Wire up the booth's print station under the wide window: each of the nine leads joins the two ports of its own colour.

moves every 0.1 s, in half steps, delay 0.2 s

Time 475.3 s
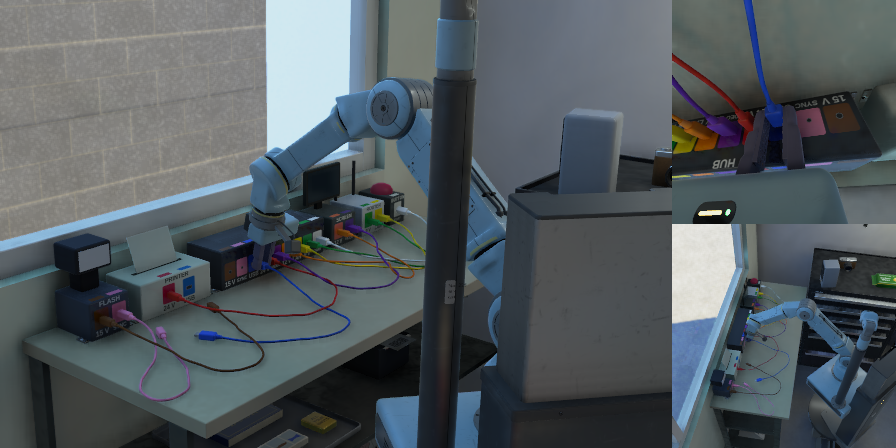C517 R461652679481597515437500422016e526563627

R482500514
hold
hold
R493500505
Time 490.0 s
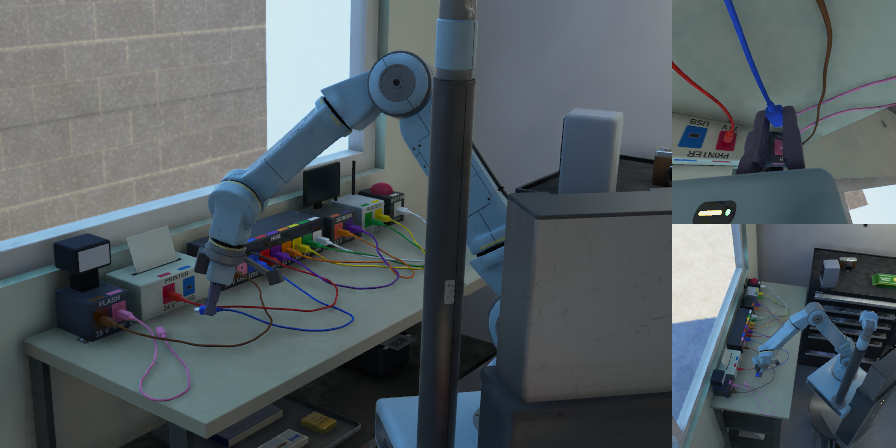C517 R445648613474596498507499400016e525551607

R486500553500538500500
R484500553502538499500
R484498553502538499500
R485500555500538500500
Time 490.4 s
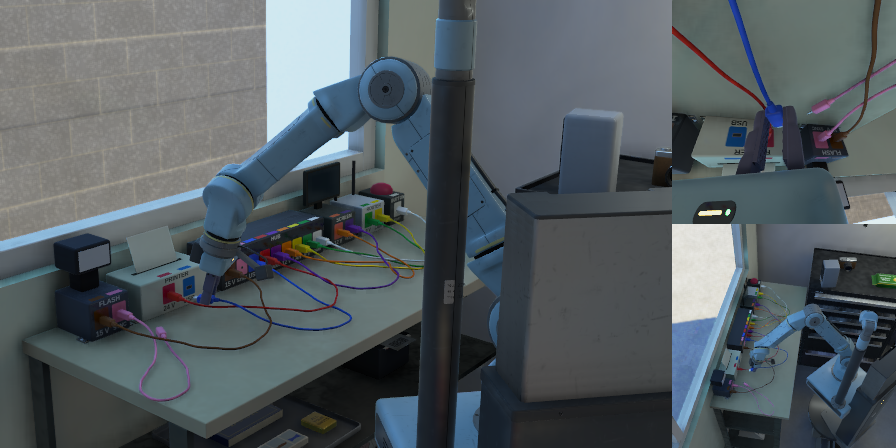C517 R442648625474596505479499402016e522553607

R487500555501536502500
R488500552501536502500
R488508541500532500500
R490516530500524500500
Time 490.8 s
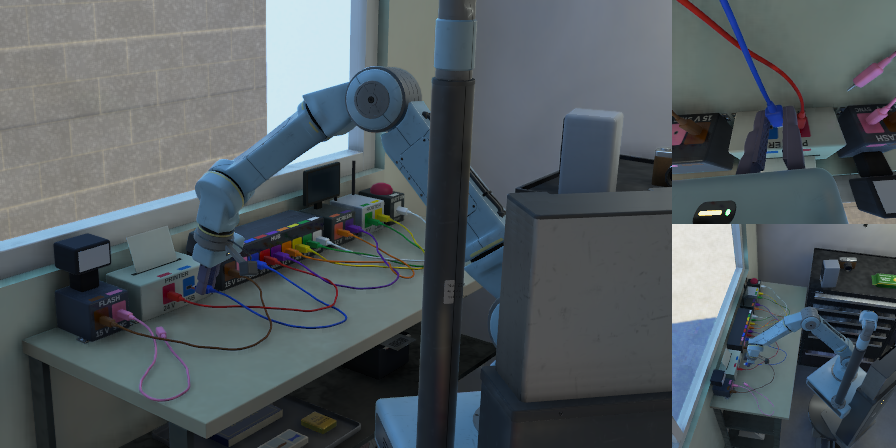C517 R439648637476596512452499412016e517556607

R494518517502516499500
R497518508502508499500
R494512502
R497504503
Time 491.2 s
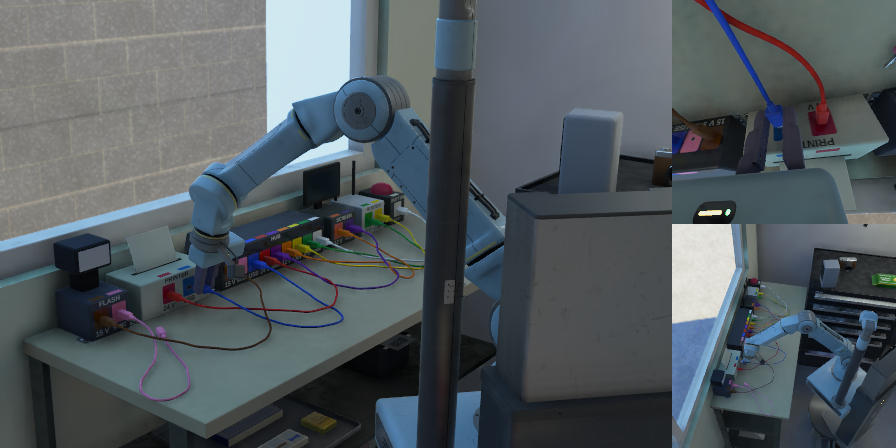C517 R437651643479596516438500421016e512560607

hold
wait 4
R498500501
R495500504500502500500
R491500506
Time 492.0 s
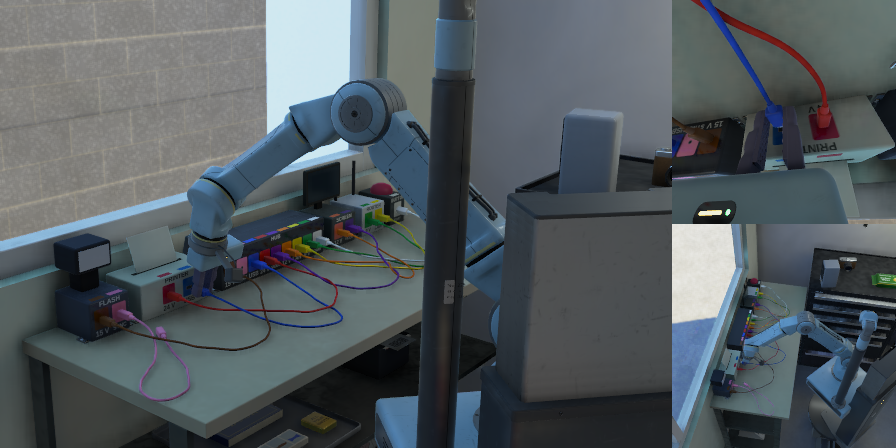C517 R437652643479596516438500421016e511561607

R491498506
R494498507
R492500507
R492500507
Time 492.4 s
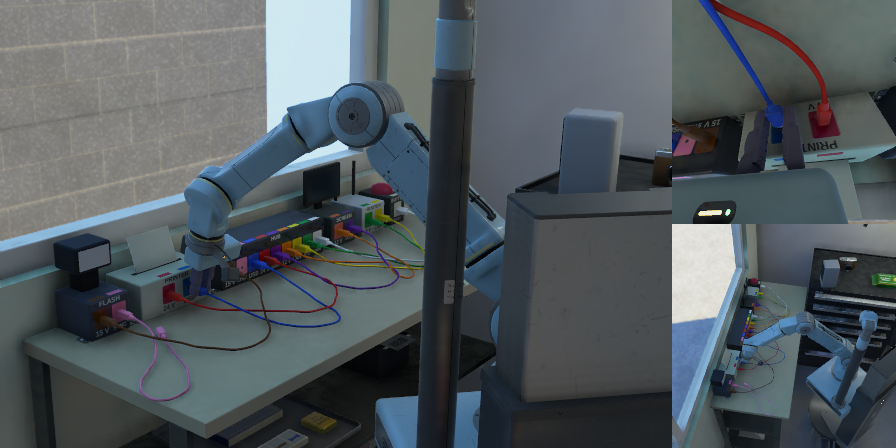C517 R435652644479596517437500422016e510562607

R491500510
R490500513
R486500514
R485500517
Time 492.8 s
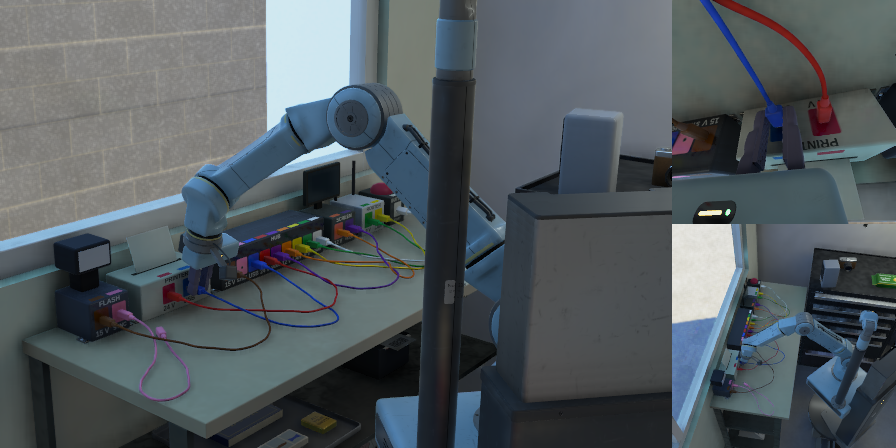C517 R434652645480597516437500422016e510563608

R484500519
R486500518
R487500516
hold
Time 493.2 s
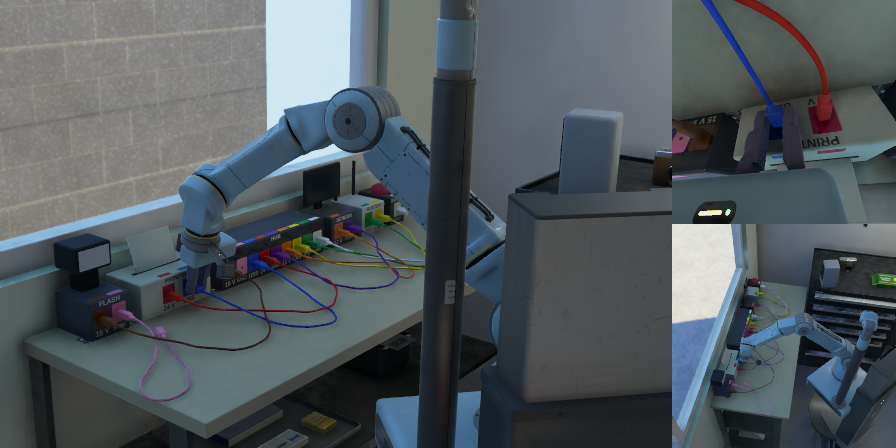C517 R433652645481597515437499422016e509564609

hold
R494500507
R502500499
hold
R503500497501500502500
hold
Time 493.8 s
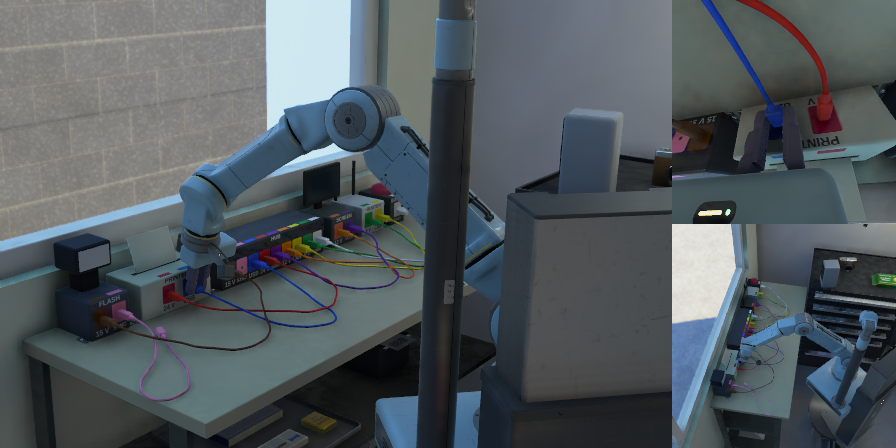C517 R433652646479596516437500422016e509564608

hold
R501500497500500500510
R499500498499500498505
hold
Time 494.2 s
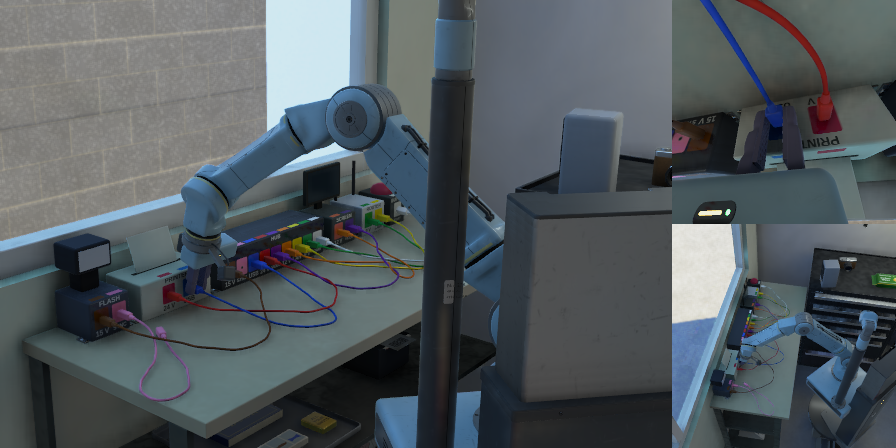C517 R433652646478596517437499422016e510563608

hold
hold
hold
hold
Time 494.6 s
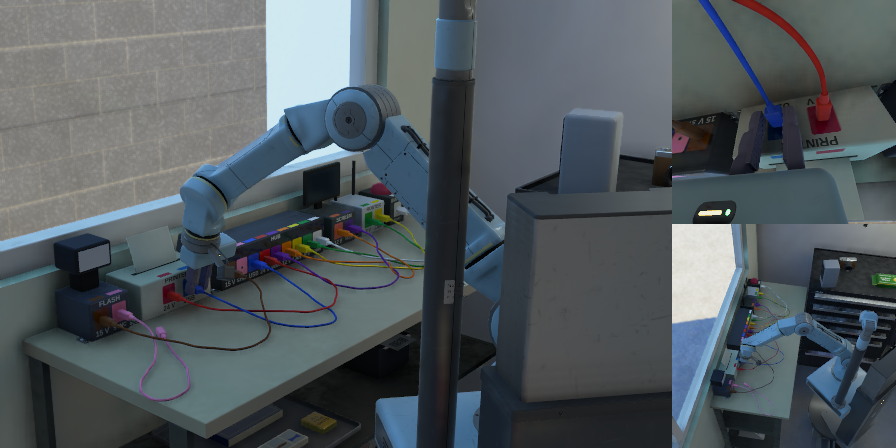C517 R433652645479596516437500422021e509563608

R502480499
R503464497
R503468490500502500500
R497486482500506500500
R489496461500516500500
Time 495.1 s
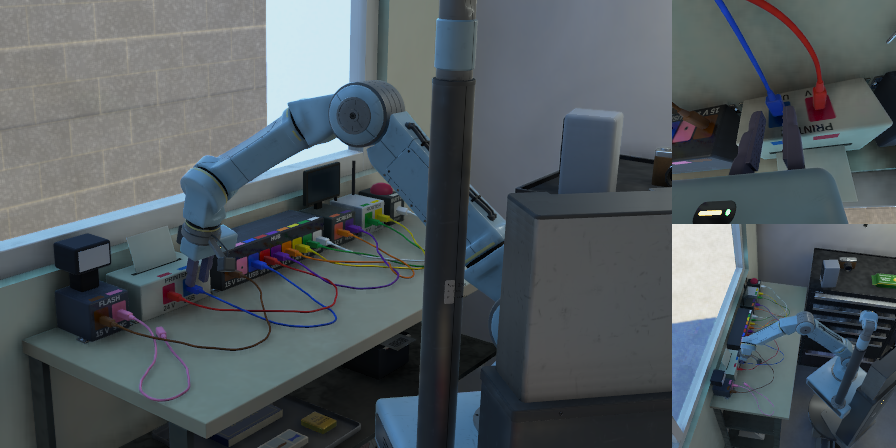C517 R434647645479596517437500422021e511562607

R484498442500524500500
R479500429500528500500
R477502425500530500500
R476504421499532498500
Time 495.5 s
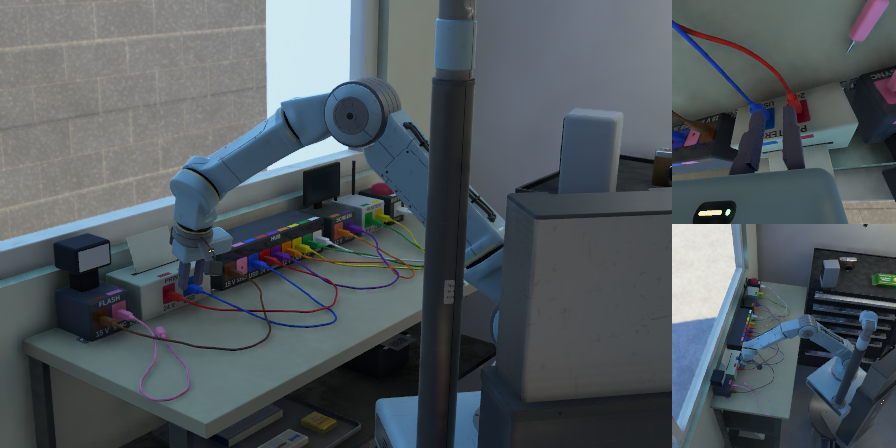C517 R431646635481596519427499431021e509560600

R476504423499532498500
R477508432500526500500e478510459
R482512443500520500500e481510469
R487512460498514501500
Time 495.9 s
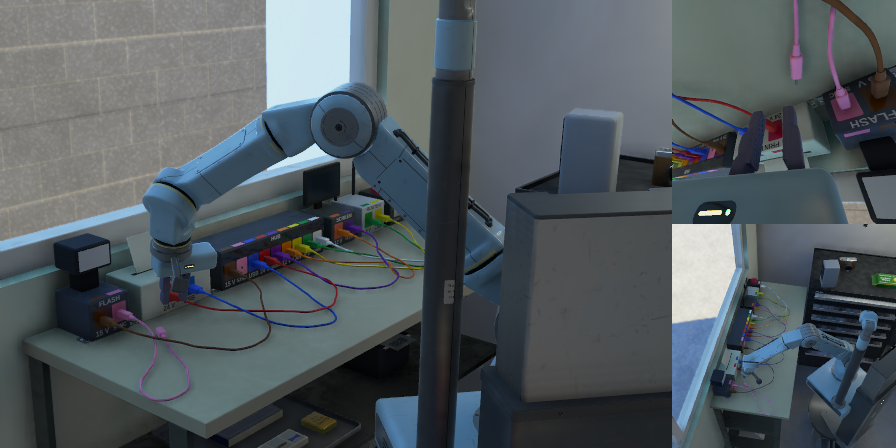C517 R426647618487597522413500450021e503561587

R491506476498506501500
R496504491500502500500
R499502496
hold
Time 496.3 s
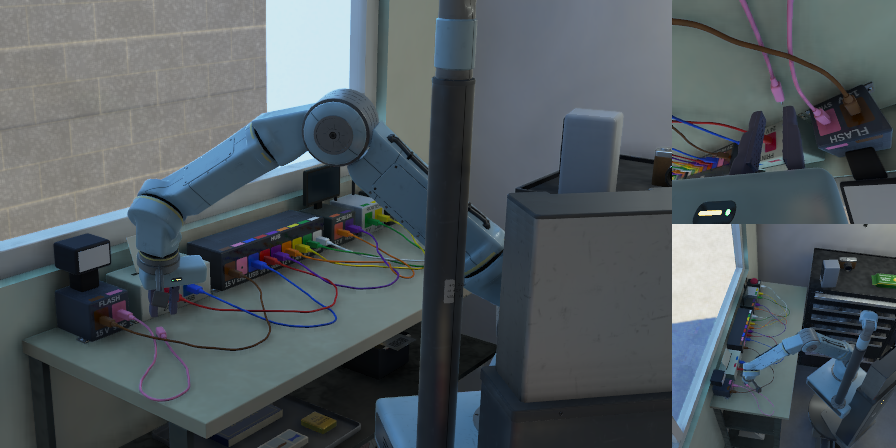C517 R424649611489597523409499458021e500562582

hold
hold
hold
R497512508
R495524515
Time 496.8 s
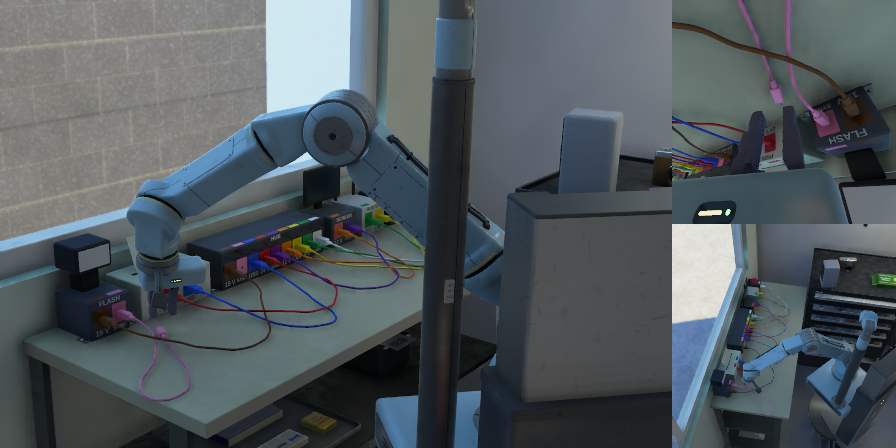C517 R424649610489597523409499458021e500563582

R497538514
R498542507
R499538503
R498522501
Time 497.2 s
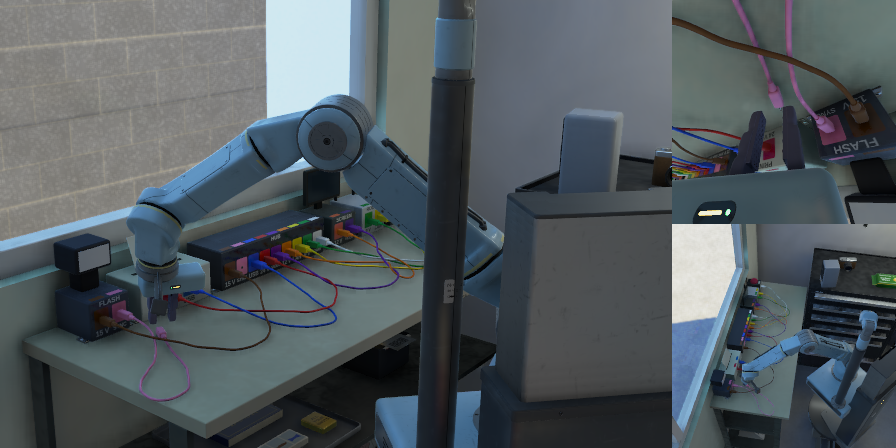C517 R423653613489597523409499458021e498565584

R500508500
hold
hold
hold
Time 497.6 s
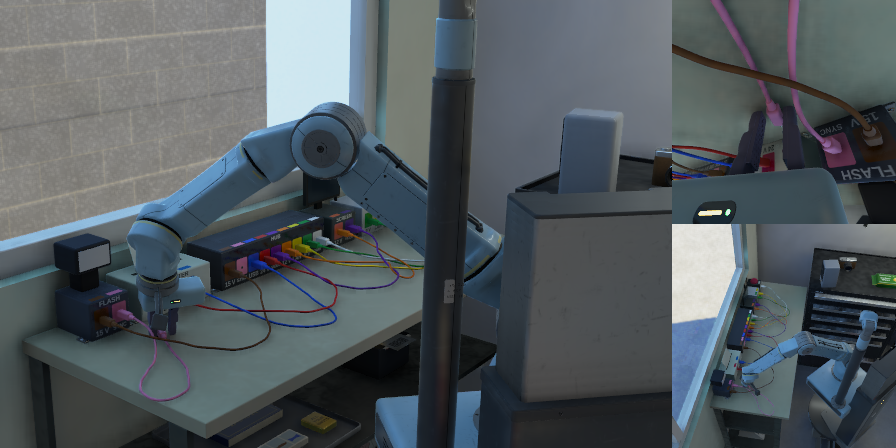C517 R423659613489597523409499458021e496568584

R503500501500500500479
hold
hold
hold
hold
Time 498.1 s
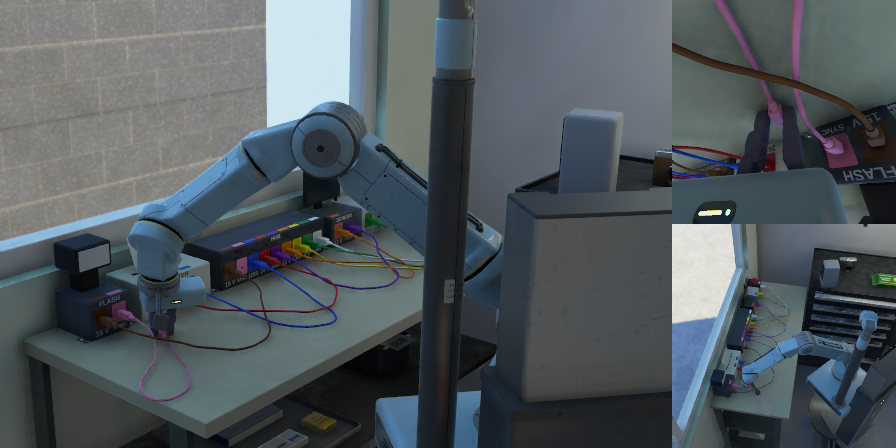C517 R423659613489597523409499458012e496567584

R501484497500498500500
R502468495500494500500
R506452493500492500500
R508450499500490500500
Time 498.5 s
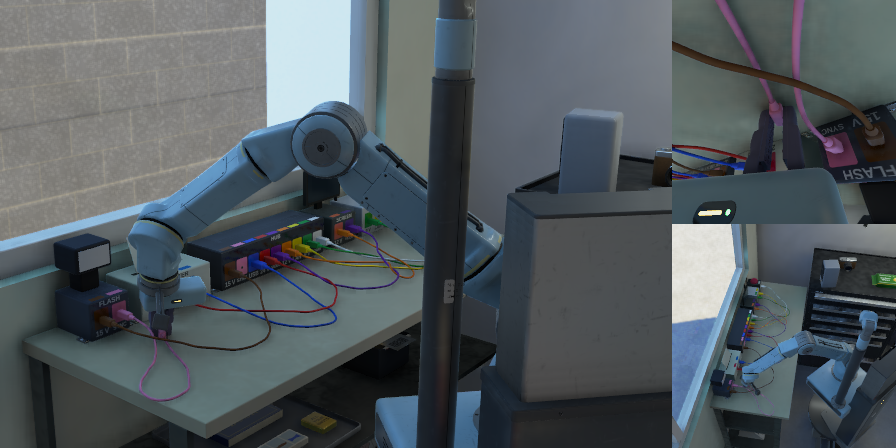C517 R423658613489597523409499458011e497567584

R522466524500488500500
R536484553499486498500
R547494576500486500500
R555498586500484500500
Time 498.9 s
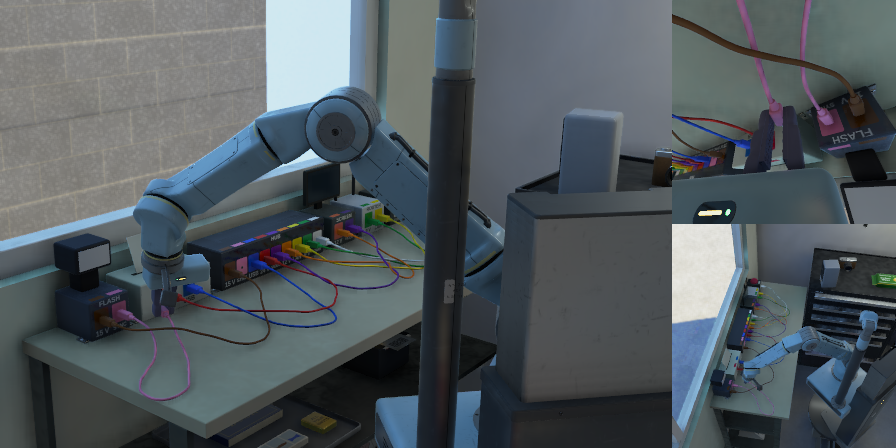C517 R426649614487597522413500451011e502561585

R559500591500484500500
R560500593499484498500
R557498591500484500500
R557498591500484500500
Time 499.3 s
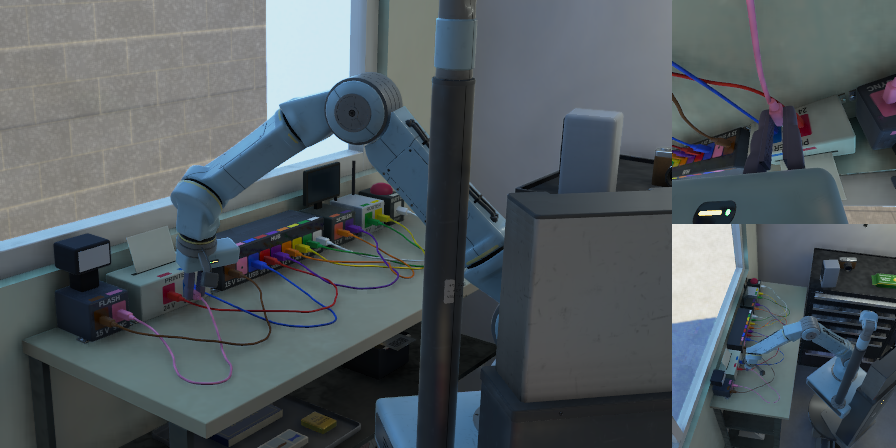C517 R435648630485597521418500442011e510557596

R559500591500484500500
R558500589500484500500
R555498586500486500500
R550502577500486500500
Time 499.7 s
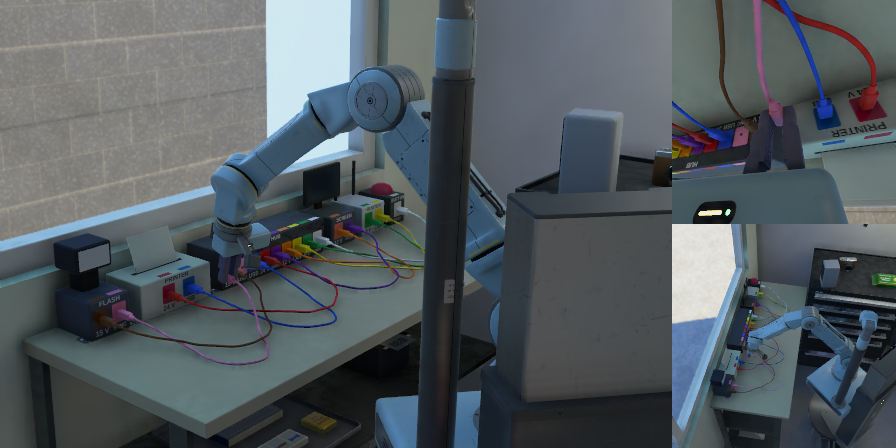C517 R450648653482597519427500431011e519556609

R534510553500488500500
R513516527500492500500
R500518511500494500500
R500516504500494500500
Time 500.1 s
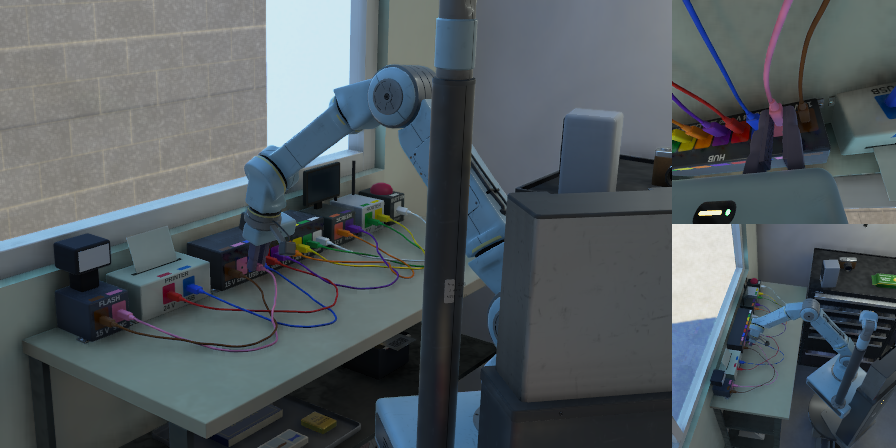C517 R460649669480597516435500424011e527557620

R497510503
R494504502
hold
hold
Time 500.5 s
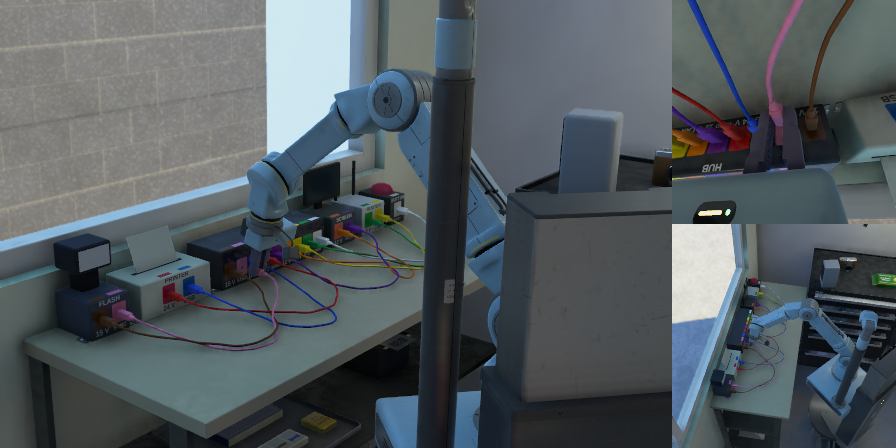C517 R460652670480597516438500422011e526559623

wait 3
R499500503
R496500506
R494500507
R491500506
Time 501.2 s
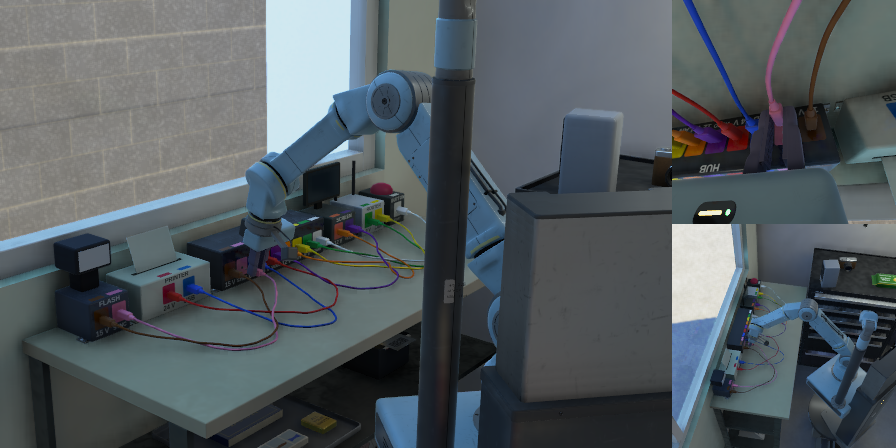C517 R459652671480597516438500422011e526560623

R491500506
R492500507
R492498507
R490500508
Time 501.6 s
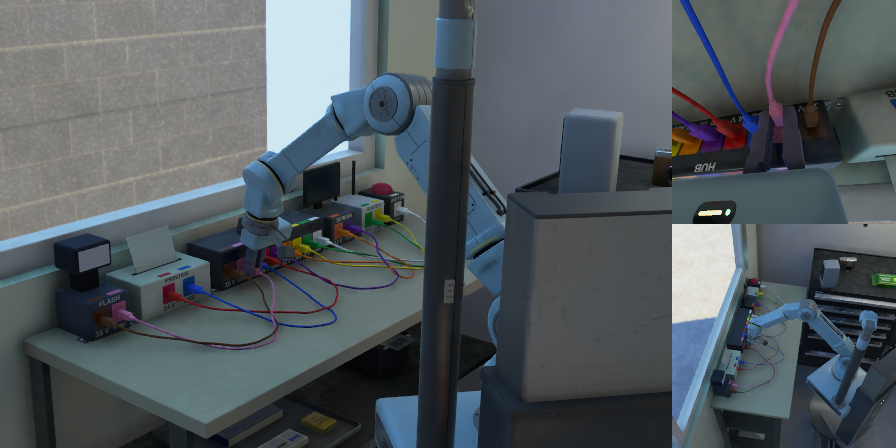C517 R458652672480597516438500422011e525561624

R488500509
R487500511
R487500511
R485500512
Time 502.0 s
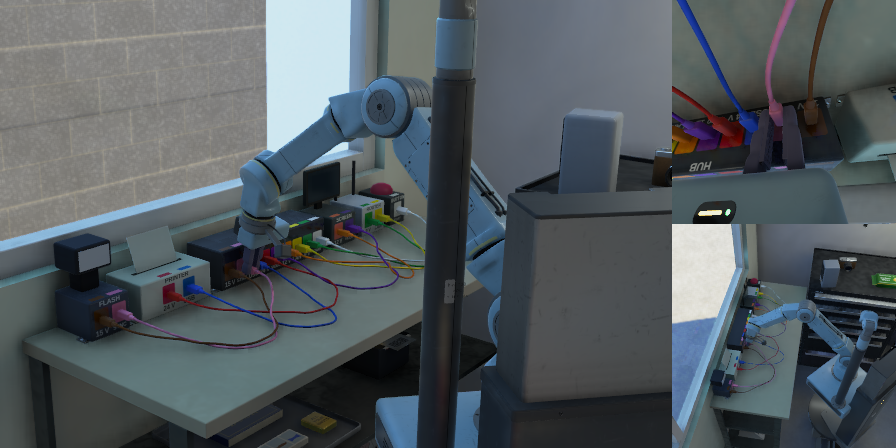C517 R456652673480597515438500422011e524562624

R482500515
R479500517
R481500516
hold
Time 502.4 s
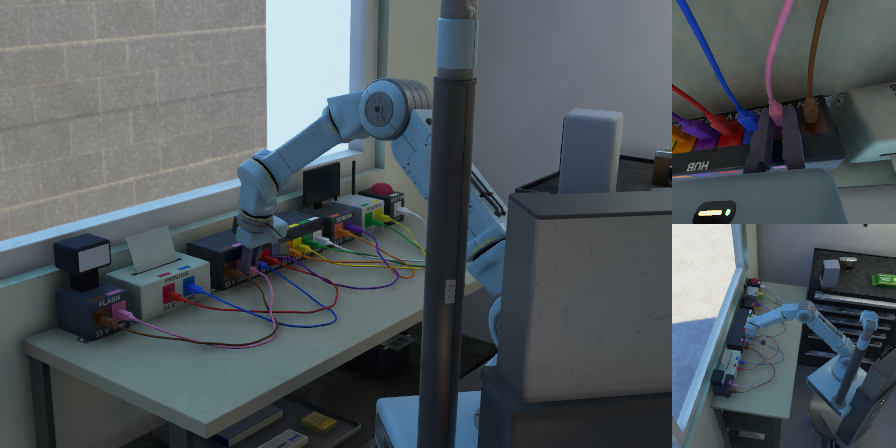C517 R456652673481597514437499422011e523564625

hold
R492500507
R500500500
R502500499
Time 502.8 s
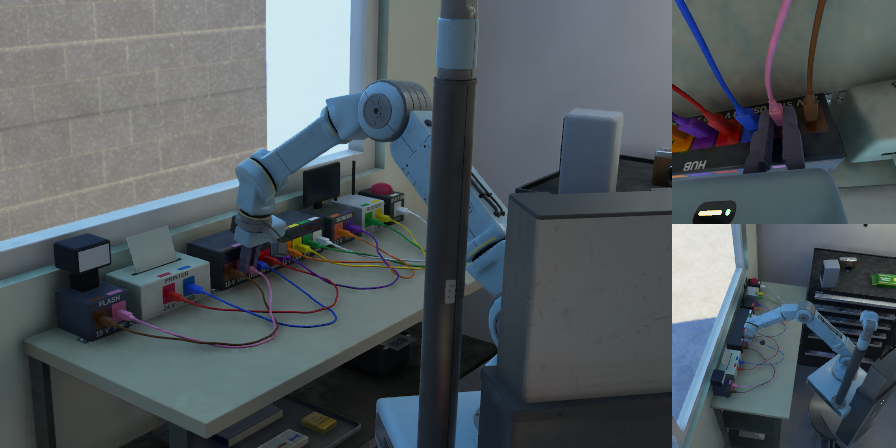C517 R455652674481597514437500422011e523564625

hold
hold
R499500498500500500510
R497500499500500500505
hold
